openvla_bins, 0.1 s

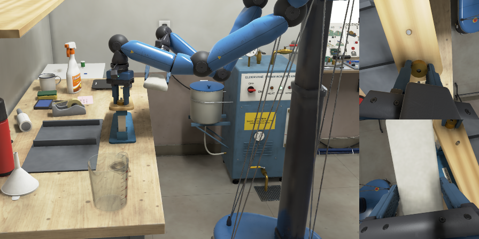R -99 -173 1870, -13 94 -30, -99 -16 -6, 82. L -229 -73 1694, 0 93 36, 96 11 -27, 33. Base. Camera 726, 1 -93 -37

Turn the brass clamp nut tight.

128 128 128 128 128 128 196 128 128 128 127 171 145 52 128 128 128
